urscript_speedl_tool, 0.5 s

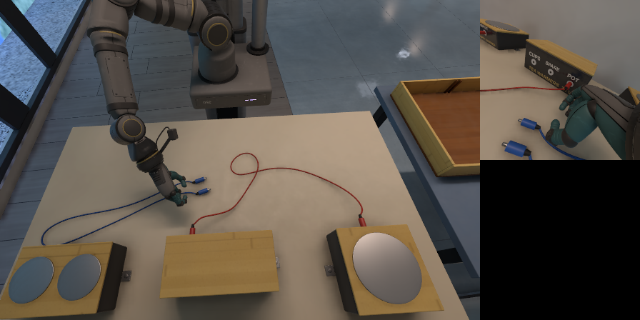R -161 557 225, 41 91 8, 18 0 -98, 13, tips 14 22 90, 14 57 92, 5 37 62. Base. Camera 610, -2 86 51, 100 2 0

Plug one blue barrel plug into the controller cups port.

speedl(in_tool([0.001, -0.008, 0.034, 0.09, 0.00, -0.20]), a=5)
rq_move(213)
set_thumb([0.000, 0.000, 0.000])
set_index([0.000, 0.000, 0.000])
set_middle([0.000, 0.000, 0.000])
set_base([0.000, 0.000, 0.000])
